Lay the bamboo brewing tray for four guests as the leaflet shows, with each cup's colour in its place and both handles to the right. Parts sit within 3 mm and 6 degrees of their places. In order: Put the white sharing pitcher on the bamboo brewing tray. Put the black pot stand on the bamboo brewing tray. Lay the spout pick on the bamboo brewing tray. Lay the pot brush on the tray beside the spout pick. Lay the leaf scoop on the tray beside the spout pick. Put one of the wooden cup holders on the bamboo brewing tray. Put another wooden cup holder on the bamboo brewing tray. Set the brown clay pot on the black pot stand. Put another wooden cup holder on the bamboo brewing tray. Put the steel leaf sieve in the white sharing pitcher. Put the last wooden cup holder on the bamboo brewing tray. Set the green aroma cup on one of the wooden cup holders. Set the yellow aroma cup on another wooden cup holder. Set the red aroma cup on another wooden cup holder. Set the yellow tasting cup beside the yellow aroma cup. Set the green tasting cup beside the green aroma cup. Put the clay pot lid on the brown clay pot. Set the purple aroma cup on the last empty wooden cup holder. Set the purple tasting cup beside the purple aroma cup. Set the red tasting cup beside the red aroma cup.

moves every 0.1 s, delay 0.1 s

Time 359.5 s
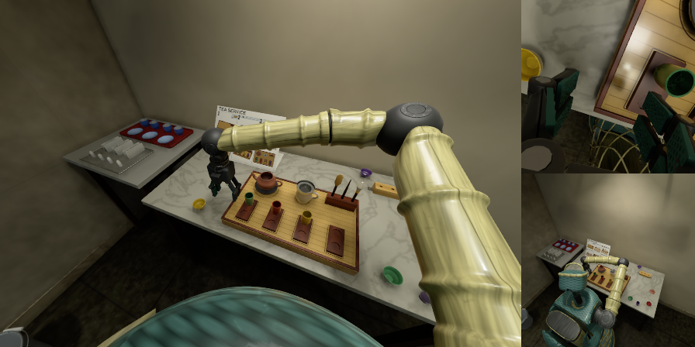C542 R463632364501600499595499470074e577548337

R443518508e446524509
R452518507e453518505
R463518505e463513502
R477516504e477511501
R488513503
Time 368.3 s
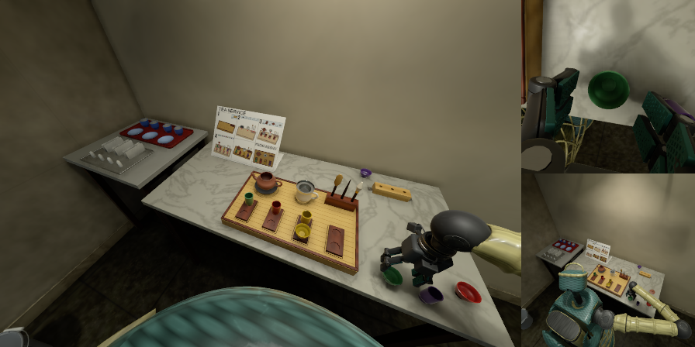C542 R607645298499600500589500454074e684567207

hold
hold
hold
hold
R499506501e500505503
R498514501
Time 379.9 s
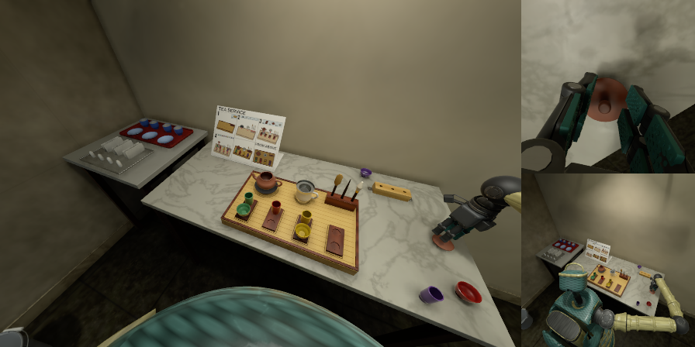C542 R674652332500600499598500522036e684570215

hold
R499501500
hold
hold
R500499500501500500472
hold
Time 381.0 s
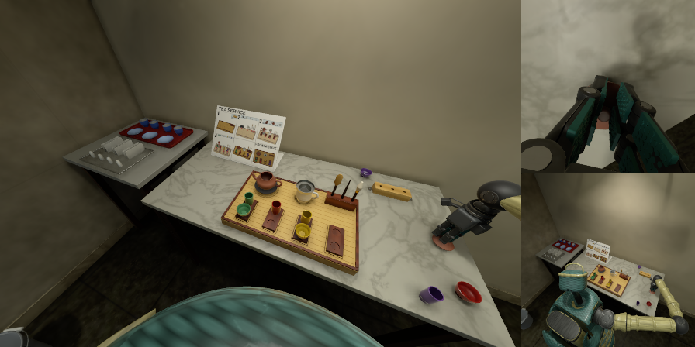C542 R674656332500600500597500522015e684571215

R497486501
R488479502e500498500
R476476503
R460478505
R448482508
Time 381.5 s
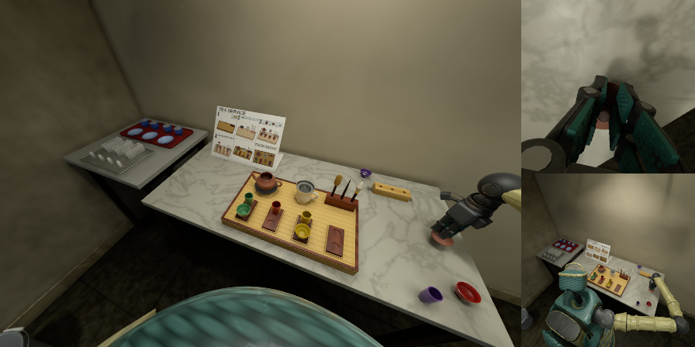C542 R664646334500600500598500522014e684569216

R442485509e498492522
R440487509e498495524
R439487508e497494527
R439487509e495490532
R439488509e494490534
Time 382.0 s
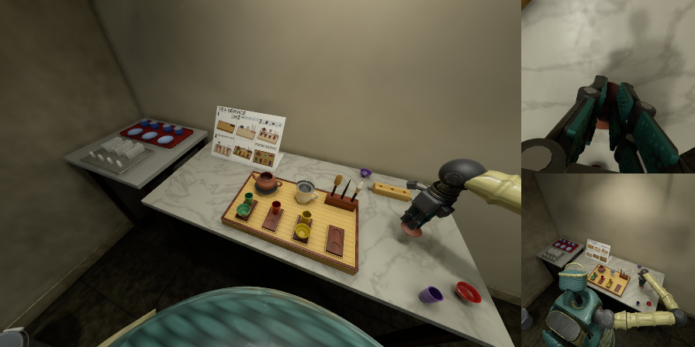C542 R635639338501600500598499522014e683565227

R438488509e492490538
R438488509e490488540
R439488509e487487543
R439488509e485487544
R439488509e482488546
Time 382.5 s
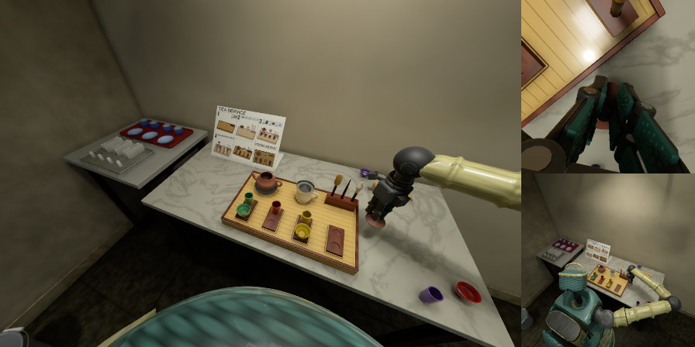C542 R601632343501600500598499522014e678559248

R439488509e479488547
R439488509e476486547
R439488509e472485548
R439488509e471489547
R439488511e468490547
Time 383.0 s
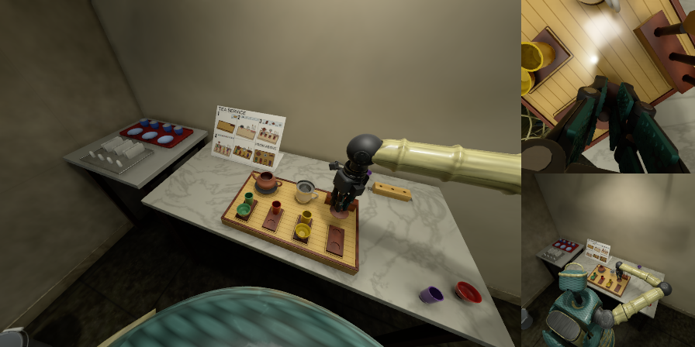C542 R568626347501600500598499522014e666551274

R440489512e463488547
R441488517e461488545
R443489522e456491545
R446491528e456494542
R450492535e455496539
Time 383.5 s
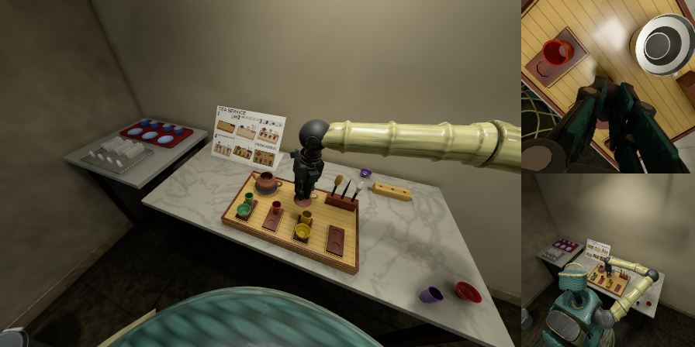C542 R536620357501600499597500522014e644544301

R456495542e455499536
R462497548e456503533
R468498552e459505529
R473499553e460507526
R478502546e465507521
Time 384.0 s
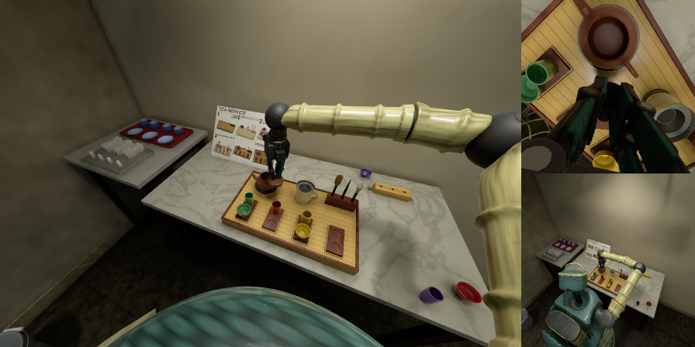C542 R513618381500600499597500522014e619545320

R483506537e472508516
R490509524
R496510513
R500506506
hold
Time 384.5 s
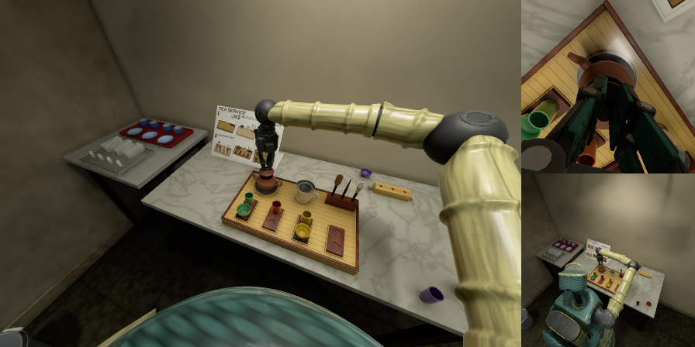C542 R506621396500600499598500522014e605548328

hold
hold
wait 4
R501505500
R500511500
R500512500
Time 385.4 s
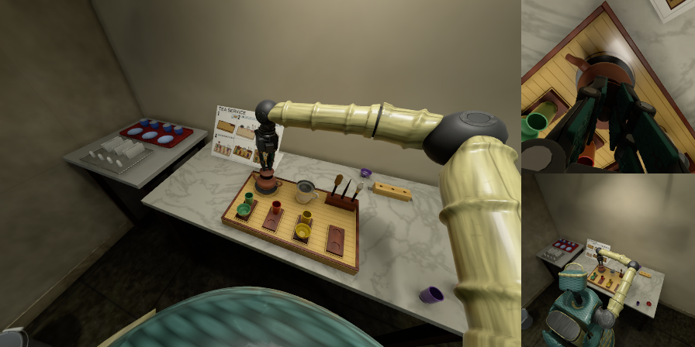C542 R507622396500600500598500522014e605549329

R499510500e502508501
R499508499
R500507499
R500503500
hold
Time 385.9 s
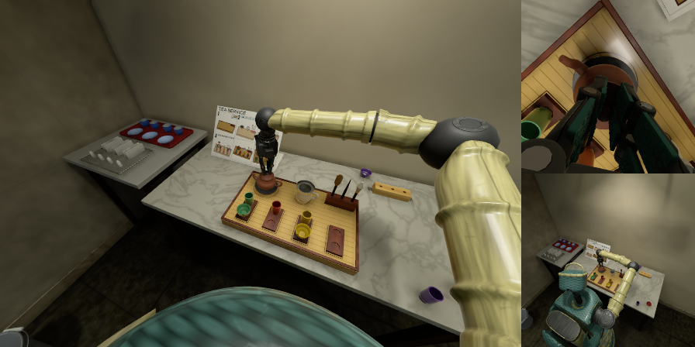C542 R506628396500600500597500522014e605552329

hold
R500500500500500500515
hold
hold
hold
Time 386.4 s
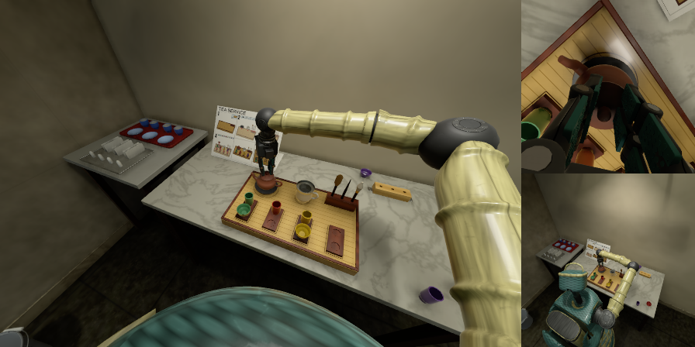C542 R507628396500600500597500522029e606552329

hold
hold
R500493500
R501486499
R507480492500501500500e510491493
R517479483e522490487
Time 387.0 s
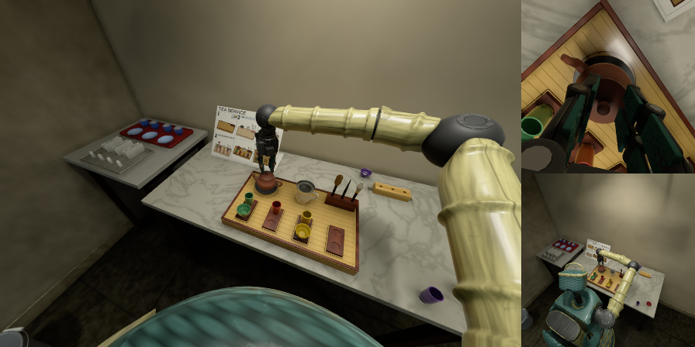C542 R507624395500600500598500522030e606550329

R530484473499501500500e534489480
R540492464499502500526e544491473
R545499459e549495468
R546501458499501500500e549496465
R546502458499502500500e546499464
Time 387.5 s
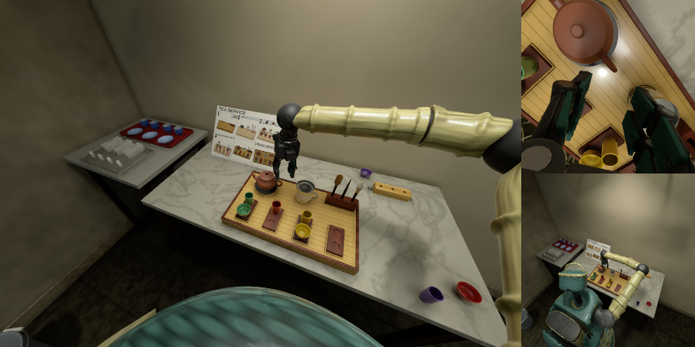C542 R526618378500600500598500520055e625545316

R546502457e547501460
R546502457499502500500e545501457
R546503457499502500500e542502455
R546504457499502499500e540504453
R546504458499502499500e539506450
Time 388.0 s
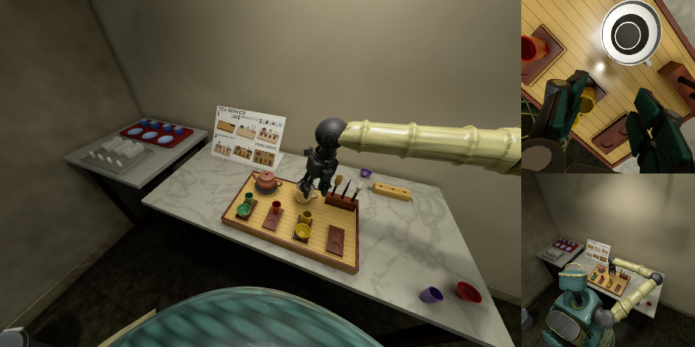C542 R552620355499600500599501516056e651545293

R546505458499502500500e536507447
R546507458499502500500e534509444
R546508458499502499500e531510442
R546509458499502499500e529512438
R545509458499502500500e526516435
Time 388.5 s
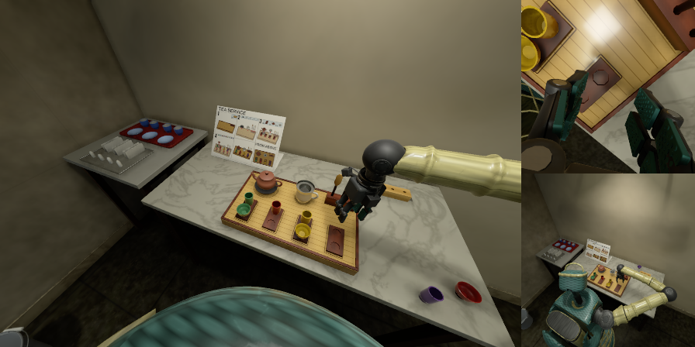C542 R577623332500600501599500512056e671550263

R545510458499502500500e523518432
R546511458499502499500e518519431
R545512458499502499500e514520428
R545512458499502499500e509524427
R545511458499502500500
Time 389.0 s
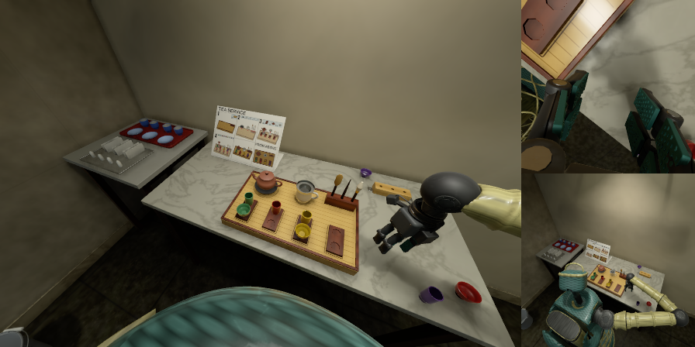C542 R602629309500600500600500508056e683560224

R544511459499502500500
R542512461499502499500
R536514467
R528514474499501499500
R518514483
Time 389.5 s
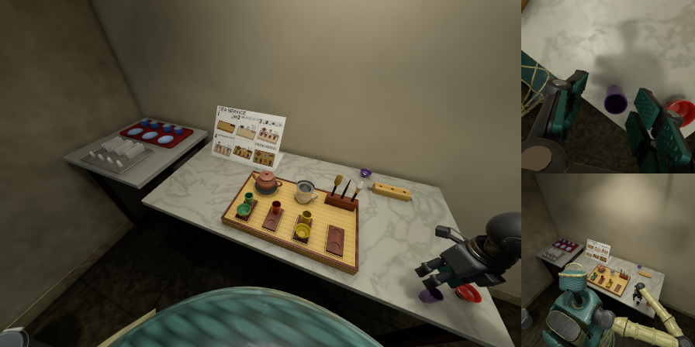C542 R624635289499600500600501505056e682573185

R510513491
R504507497
R501502499
R499500500
hold
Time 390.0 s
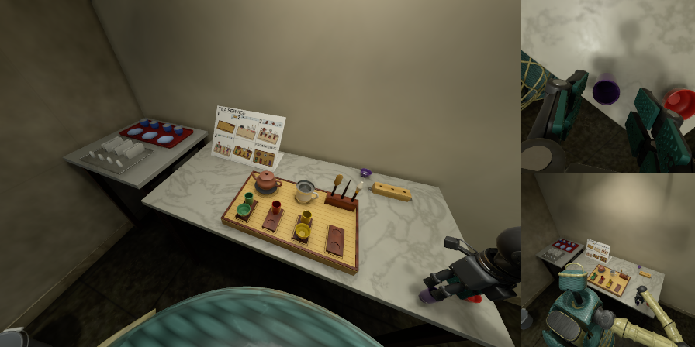C542 R628640285500600499600500505056e680576177

hold
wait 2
R498499501
hold
R499500500
hold
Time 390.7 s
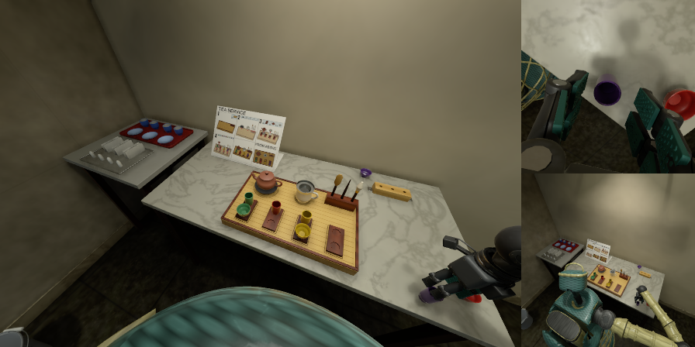C542 R628639285500600499600500505056e680576177

hold
R500505499
R500512498
R500519498
R499524499
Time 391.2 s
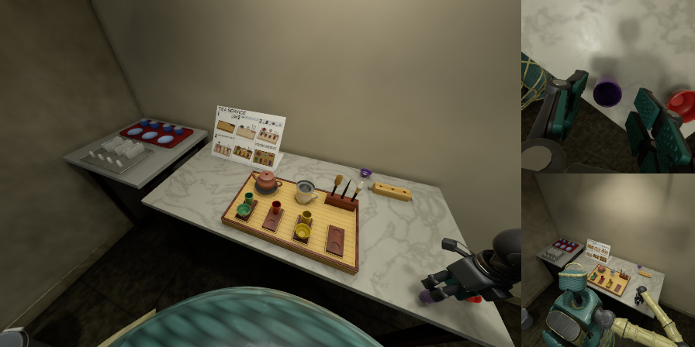C542 R628642285500600499600500505056e680577177

R499522499
R500516500
R499513500
R499510500
R500505500
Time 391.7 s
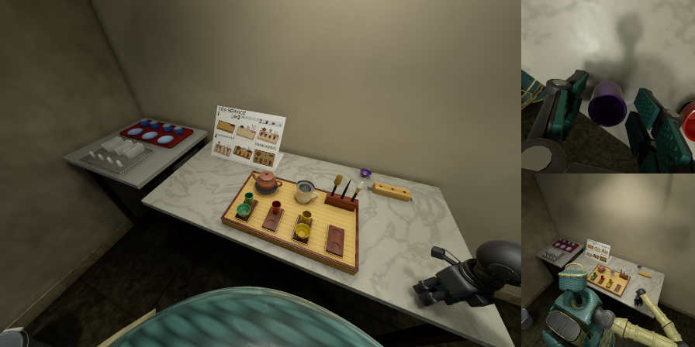C542 R628653284500600499600500505056e680578178

hold
hold
hold
R499500500500500500469
hold
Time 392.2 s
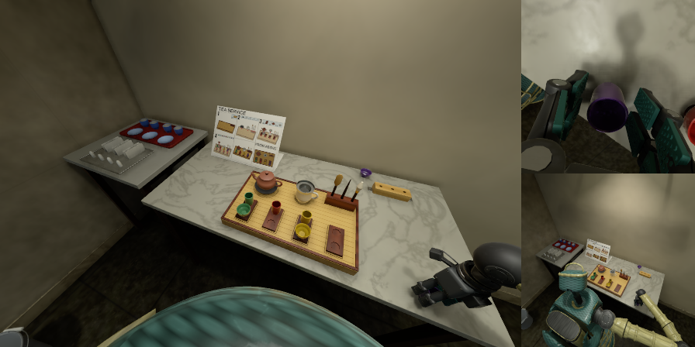C542 R628654284500600499600500505056e680578178

hold
hold
hold
hold
R499493500500500500490
R498487501
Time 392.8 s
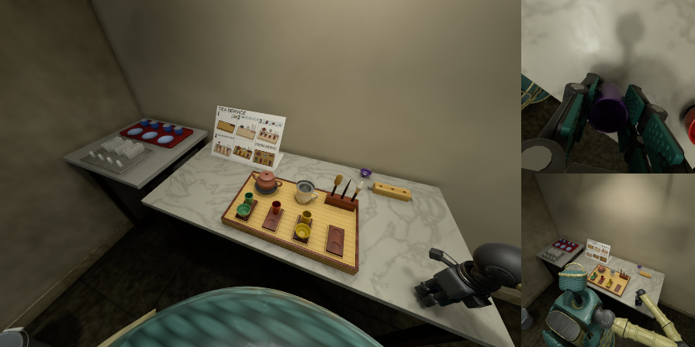C542 R628654284500600499600500505032e680578178

R493480506
R486476512
R476476522
R467478530e511483552
R461480534
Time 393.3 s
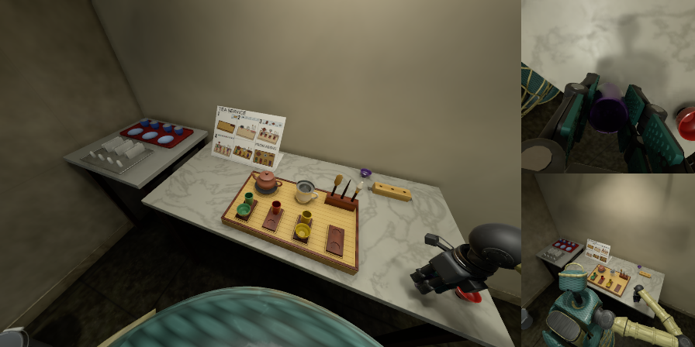C542 R620643291500600499600500505032e682574186

R458483536
R457486537
R456489537e495481571
R455492538e491485571
R456495538e486487570
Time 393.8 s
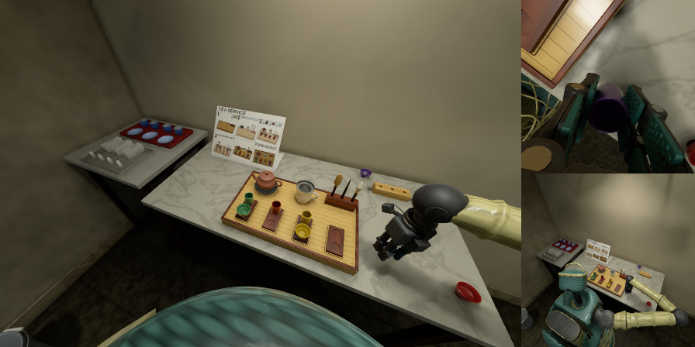C542 R597635311500600499600500505032e683562225

R457499537e483488566
R459502536e481491561
R464505531e482495551
R473507523e485501538
R484509514e491503522
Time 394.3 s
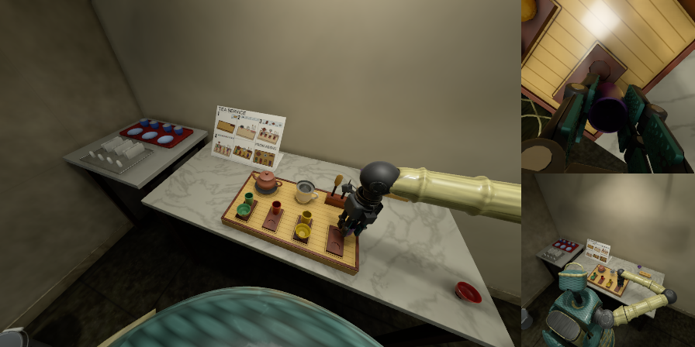C542 R575636329500600499600500505032e673556261

R492510508e495503512
R497507503e499503504
hold
hold
hold
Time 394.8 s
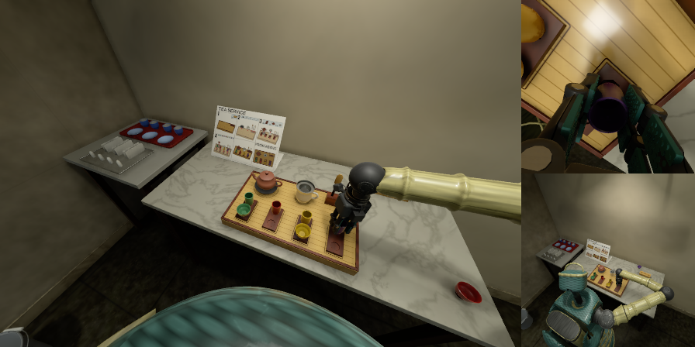C542 R571639332500600499600500505032e670557268

hold
R500503500
R501506499
R500506500
R500505500
R499505500
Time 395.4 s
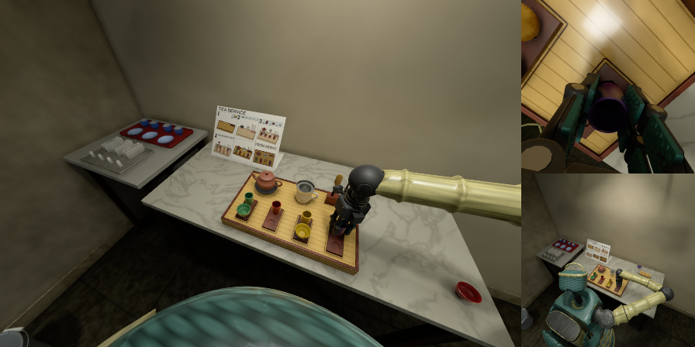C542 R572641332500600499600500505032e670558268

R499505500
hold
hold
hold
R500500500500500500515
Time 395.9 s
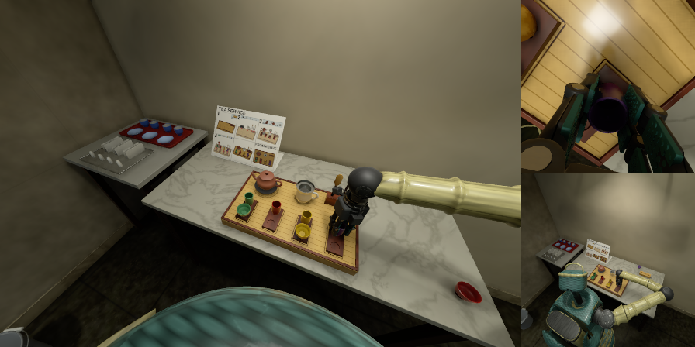C542 R572643332500600499600500505032e670559269

hold
hold
hold
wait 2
R499493500
R499485500e501495497
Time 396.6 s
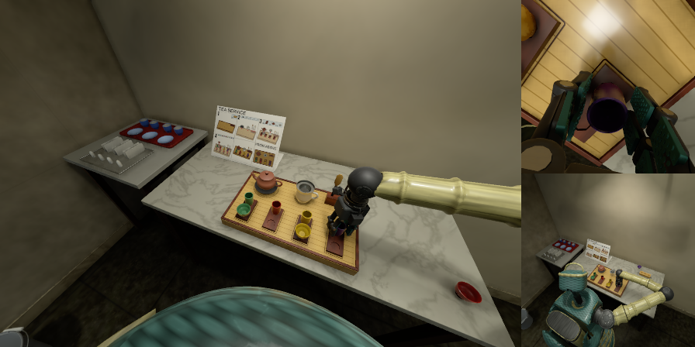C542 R572643332500600499600500505047e670559268

R500475500e502491494
R505469500500501500500e503486489
R522471499500502500500e509489475
R541477498500503500500e515495460
R555486499500504500500e518502452
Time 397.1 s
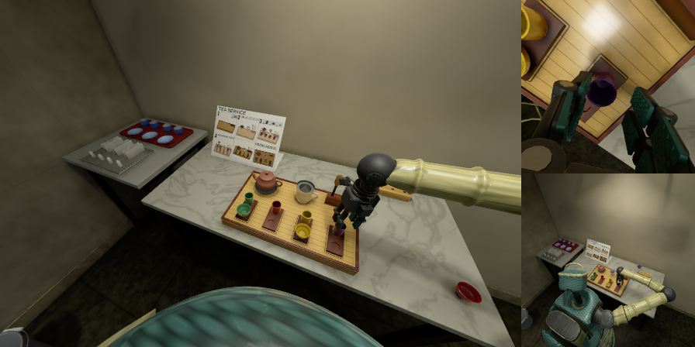C542 R576630332500600500600500503047e673554262

R559493502500504500527e516507454
R557498514500505499500e510509470
R554502526500506499500e505507485
R546505539499506499500e500503504
R538507548500505499500e495501520
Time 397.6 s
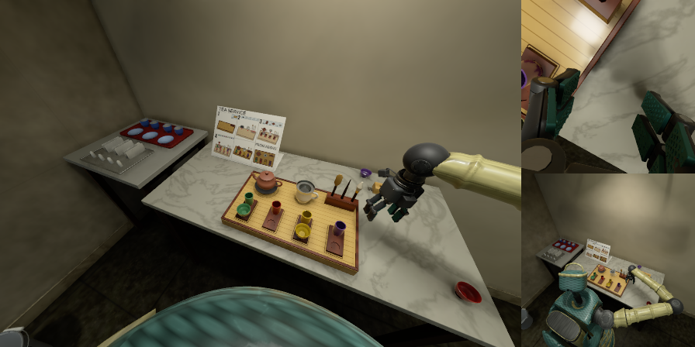C542 R607627338499600500600501494074e679557242

R530509555500505499500e491503533
R525510558500505499500e488502539
R521510559501505499500e485502543
R518510560501505499500e484504542
R517510560501504499500e481506545
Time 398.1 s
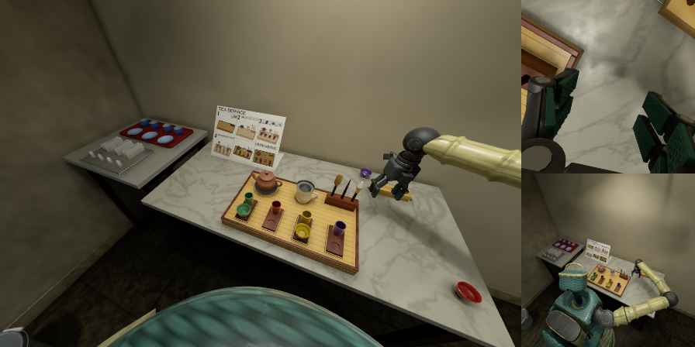C542 R624631367499600498599501485074e674558259

R517510561501504498500e478506546
R516511561502504498500e476508546
R516510561502504499500e473508546
R518511559501505499500e470510545
R517511557501505499500e467514546
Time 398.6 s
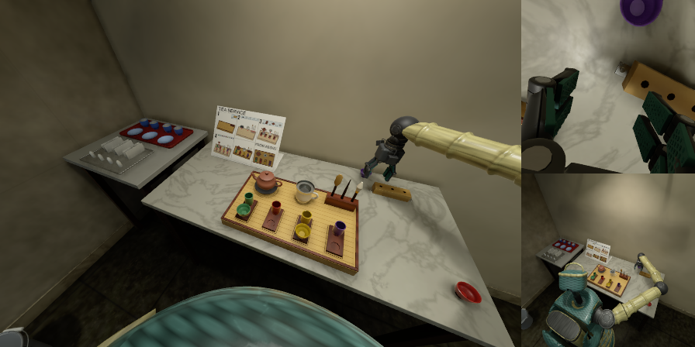C542 R634637400499600498597501477074e662562284

R513513549501504499500e468514540
R510513539e472514532
R506513525502501498500
R502513514502501498500
R499508506
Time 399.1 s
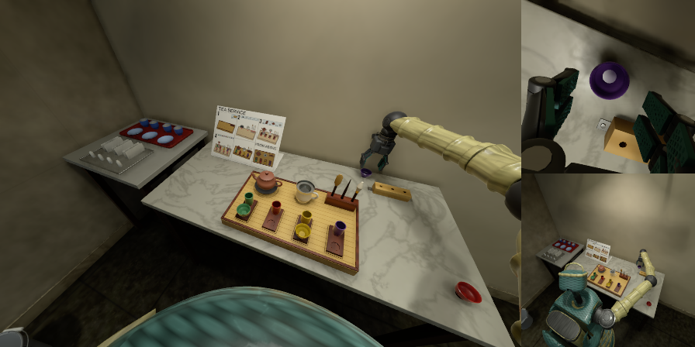C542 R642644423499600498596501471074e646569304

R497502503
hold
R499499500
R500500499
hold
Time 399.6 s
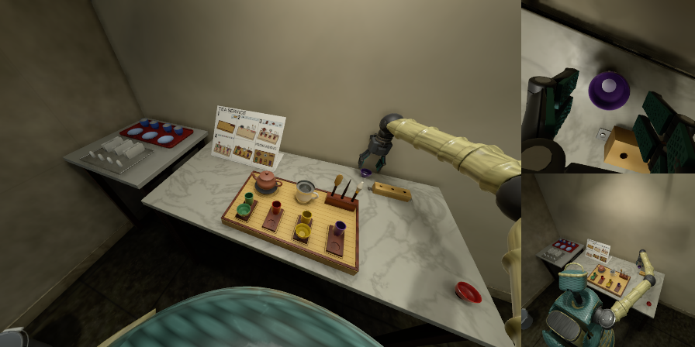C542 R642646425500600500596500470074e645570305

R500503500
R500510500
R500517499
R500522499
R500521500e499513502
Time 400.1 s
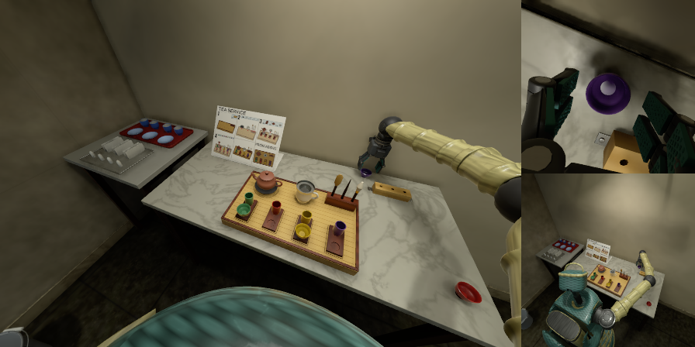C542 R642650424500600500596500470074e645572305

R500516500e500512500
R499510500
hold
hold
hold
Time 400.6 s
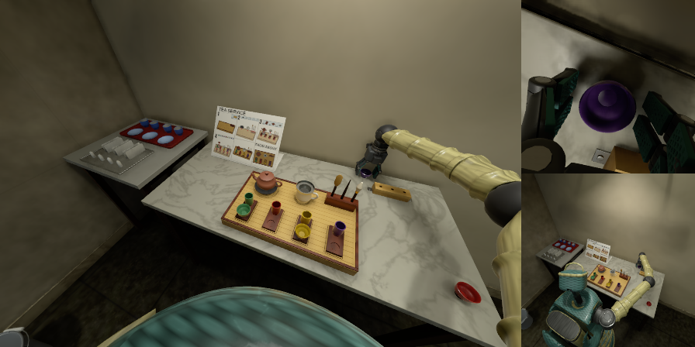C542 R642659424500600500595500470074e645577306

hold
R500500500500500500470
hold
hold
R499499500
hold
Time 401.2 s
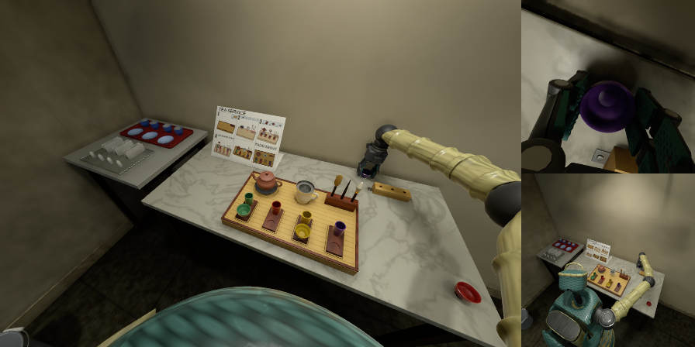C542 R642658424500600500595500470052e645577306

hold
R500499500500500500491
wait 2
R499493499
R499486498
R497479491
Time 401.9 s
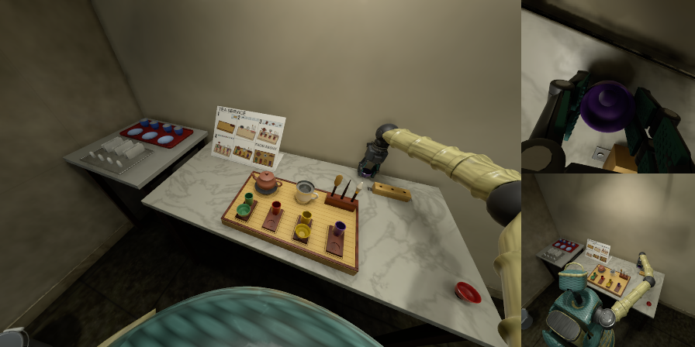C542 R642656424500600500596500470051e645576306

R493476481
R489473468e526483471
R485475456e531483462
R483477450e531481457
R481478447e528483458
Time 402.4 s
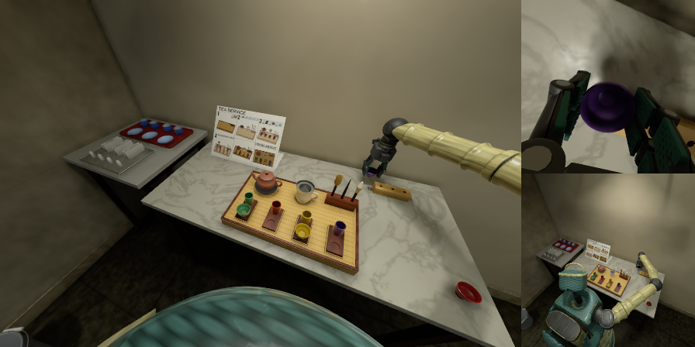C542 R637643408501600501595499470051e656567293

R481480446e525486459
R481481445e523488458
R482480445e520489460
R482480445e518491460
R481480446e516491460
